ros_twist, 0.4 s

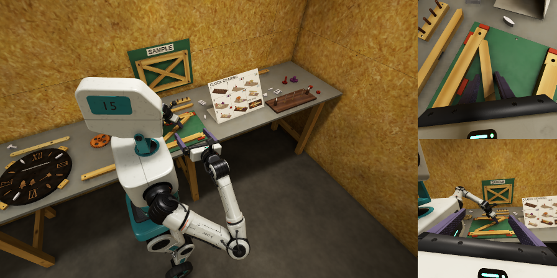R 270 14 387, -4 99 -16, 98 0 -21, 128. L 327 475 31, 38 24 -89, 53 -85 0, 44. Base. Camera 70 -632 1063, 28 63 -73, 90 -43 -3

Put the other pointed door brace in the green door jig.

right_twist: {linear: {x: 0.000, y: 0.000, z: 0.000}, angular: {x: 0.00, y: 0.00, z: 0.00}}
right_gripper: {position: 0.128}
left_twist: {linear: {x: 0.024, y: 0.084, z: 0.155}, angular: {x: -0.02, y: 0.02, z: -0.23}}
left_gripper: {position: 0.047}
cmd_vel: {linear: {x: 0.000, y: 0.000}, angular: {z: 0.000}}
